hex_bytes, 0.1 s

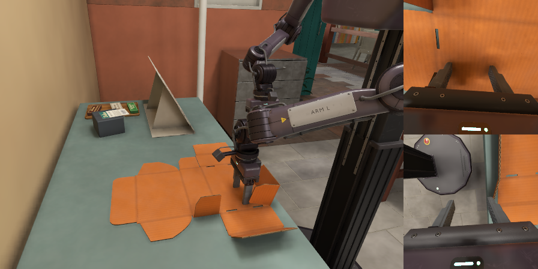R 234 426 893, 4 99 -15, -97 0 -24, 62. L 139 520 653, -1 100 0, -23 0 97, 70. Base. Camera 1314, 2 45 89, 100 -4 0

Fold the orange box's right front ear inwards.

7B97E48BE8008008006FE8008008008008008005C3800800800
